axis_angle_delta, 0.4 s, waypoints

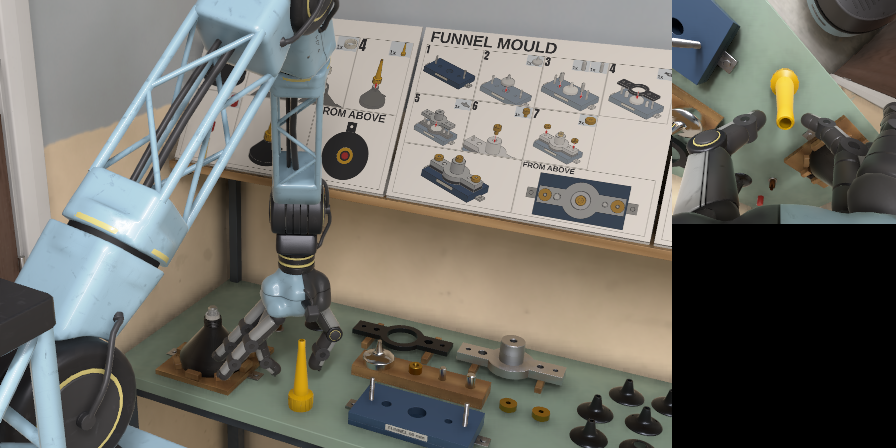R 654 68 882, 0 0 -100, -69 73 0, 47, tips 0 -37 176, 30 124 157, 0 34 178, -30 124 158. Camera -384 -530 1607, 83 42 -37, 46 -88 3

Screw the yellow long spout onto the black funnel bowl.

position: -2.3 -2.0 -0.5; gripper: 3.2; thumb: 0.0 0.8 0.0; index: 0.0 0.0 0.0; middle: 0.0 -0.9 0.0; ring: 0.0 0.2 -0.1
